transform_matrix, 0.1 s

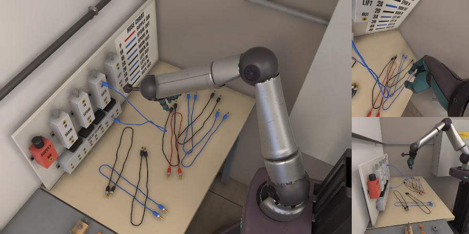R 495 -280 244, -17 1 -98, 5 -100 -2, 11, tips 15 28 124, 15 66 125, 7 43 74, -10 40 66, -21 39 60. Base. Camera 245 507 1280, 16 -57 -80, -96 -27 0
matrix: 0.983 0.053 -0.174 0.495 0.056 -0.998 0.013 -0.280 -0.173 -0.022 -0.985 0.244; gripper: 0.011; thumb: 0.015 0.028 0.124; index: 0.015 0.066 0.125; middle: 0.007 0.043 0.074; ring: -0.010 0.040 0.066; little: -0.021 0.039 0.060
base: 0.000 0.000 0.000

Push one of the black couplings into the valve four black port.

matrix: 0.918 0.203 -0.342 0.465 0.191 -0.979 -0.069 -0.301 -0.349 -0.002 -0.937 0.219; gripper: 0.012; thumb: 0.014 0.028 0.124; ring: -0.010 0.041 0.066
